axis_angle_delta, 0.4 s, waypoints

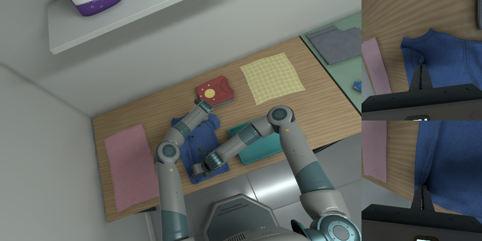R 443 136 24, 1 50 -87, -1 -87 -50, 3. L 720 89 27, 5 50 -87, 0 -87 -50, 3. Base. Camera 261 29 1207, 41 6 -91, -30 -93 -20

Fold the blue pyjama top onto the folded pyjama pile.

right position: 0.0 0.4 0.2; gripper: 1.3
left position: 0.0 0.4 0.2; rotation: 0.94 0.25 0.23 0.1; gripper: 1.4
base: 0.0 0.0 0.0
